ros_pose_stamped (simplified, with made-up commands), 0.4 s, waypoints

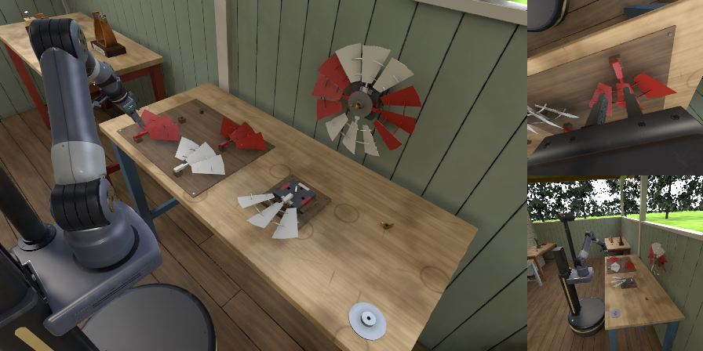R 403 438 97, 33 -1 -94, 1 100 -1, 31. Base. Camera -10 -612 779, 55 49 -68, 70 -71 4
pose: {position: {x: 0.4033, y: 0.4379, z: 0.0972}, orientation: {x: 0.002, y: 0.986, z: -0.005, w: 0.169}}
gripper: {position: 0.0311}
base: {forward: 0.0000, left: 0.0000, turn_left: 0.000}

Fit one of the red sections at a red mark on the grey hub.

pose: {position: {x: 0.4006, y: 0.4515, z: 0.0767}, orientation: {x: -0.004, y: 0.986, z: -0.002, w: 0.169}}
